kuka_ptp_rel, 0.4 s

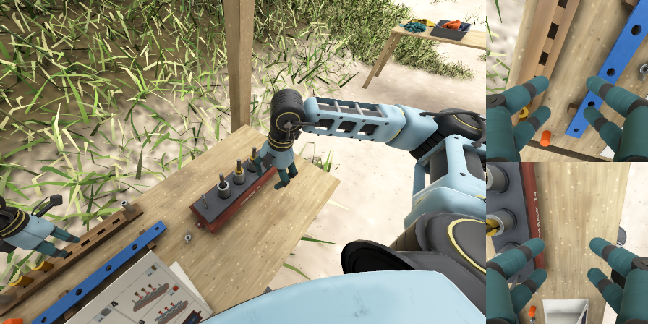R joints 79 66 -78 129 -92 94 37, 373 -219 250, 0 0 -100, -91 -42 0, 44, tips 19 -30 131, 19 31 131, -19 31 131, -19 -30 131. L joints 94 75 -112 100 -92 72 -107, 442 393 151, 0 -1 -100, -68 -74 1, 36, tips 19 27 131, 19 -26 131, -19 -26 131, -19 26 131. Torso joints 782. Base. Camera 125 -27 677, 59 -23 -77, -36 -93 0

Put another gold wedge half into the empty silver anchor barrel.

R: GRIP(44.2)
L: PTP_REL {A1 -5.23, A2 0.59, A3 0.77, A4 -15.47, A5 4.75, A6 -4.03, A7 -32.90}
L: GRIP(36.1)
